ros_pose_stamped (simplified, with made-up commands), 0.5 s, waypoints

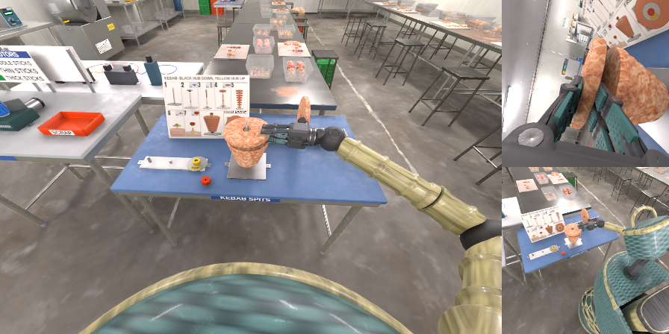R 703 13 892, 11 99 -5, -1 -5 -100, 20. Base. Head 6 47. Camera 130 8 1316, 68 7 -73, 11 -99 0
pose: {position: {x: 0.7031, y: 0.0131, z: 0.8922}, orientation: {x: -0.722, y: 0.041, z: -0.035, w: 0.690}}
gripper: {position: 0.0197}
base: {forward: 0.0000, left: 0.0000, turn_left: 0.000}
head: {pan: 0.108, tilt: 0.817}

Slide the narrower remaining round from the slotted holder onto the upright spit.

pose: {position: {x: 0.7025, y: 0.0135, z: 0.8939}, orientation: {x: -0.722, y: 0.041, z: -0.035, w: 0.690}}
gripper: {position: 0.0355}
